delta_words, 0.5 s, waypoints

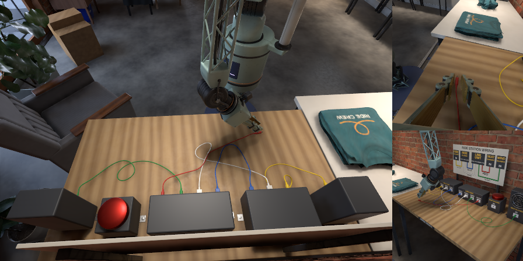R 269 699 519, 66 74 12, 19 0 -98, 21. Camera 770, -1 82 58, 100 1 0

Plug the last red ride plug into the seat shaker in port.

R right 2 down 6 away 2 tipaway 0
